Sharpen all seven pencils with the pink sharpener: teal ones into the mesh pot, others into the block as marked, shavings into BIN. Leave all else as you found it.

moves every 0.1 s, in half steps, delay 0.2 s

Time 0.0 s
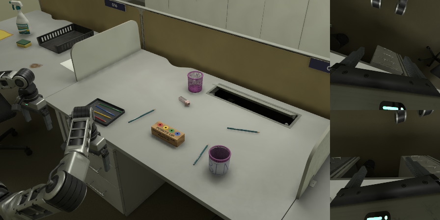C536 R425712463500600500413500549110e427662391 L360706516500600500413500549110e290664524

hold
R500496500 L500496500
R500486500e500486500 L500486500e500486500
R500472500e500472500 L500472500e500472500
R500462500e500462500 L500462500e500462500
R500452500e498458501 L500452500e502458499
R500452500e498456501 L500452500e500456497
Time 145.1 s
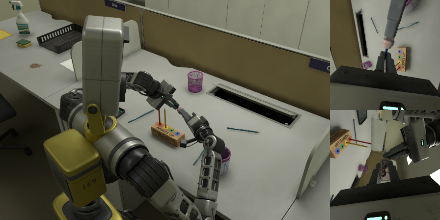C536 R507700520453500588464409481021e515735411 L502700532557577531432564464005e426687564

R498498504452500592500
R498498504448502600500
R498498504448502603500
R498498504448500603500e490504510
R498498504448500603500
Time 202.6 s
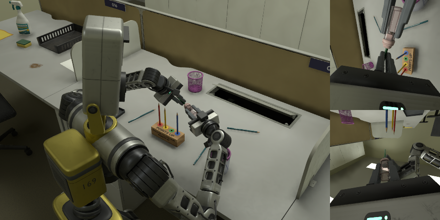C536 R514700527454500589412512454021e517733418 L509700539556577531432564464005e428693562

R497500502445500607500
R498500504445500607500
R498500504445500607500
R498500501445500607500
R498500501445500607500
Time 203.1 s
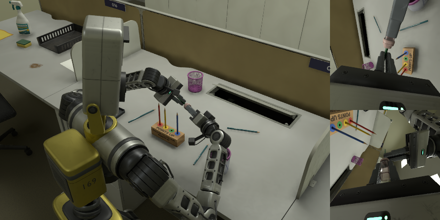C536 R514700527454500589452416475021e517733418 L509700539556577531432564464005e428693562

R498498504445500607500e497502507
R498498504445500607500
R498500504447500606500
R500500503447500606500
R500500503445500607500
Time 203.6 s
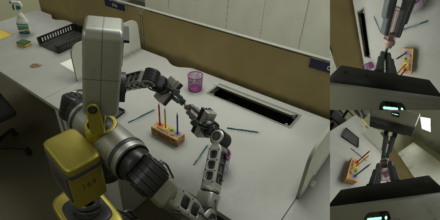C536 R514700527454500589546415525021e518733418 L509700539557577531432564464005e428693562

R500498503445500607500
R500500503446500604500
R500500503450500596500
R500500503457500582500
R497500502474500550500
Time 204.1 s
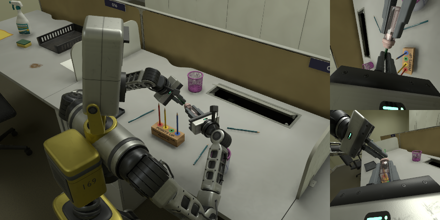C536 R514699527453500588588509547021e518733418 L509700539557577531432564464005e428693562

hold
hold
hold
R500500500517500469500
R502500496536500433500
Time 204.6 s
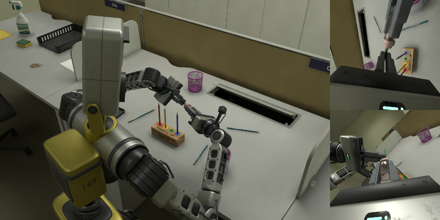C536 R514699527453500588577549540021e518732418 L509700539557577531432564464005e428693562

R503500493546500412500
R503500493550500401500
R502500496552500397500
R499500498552500397500
R498500501554500396500
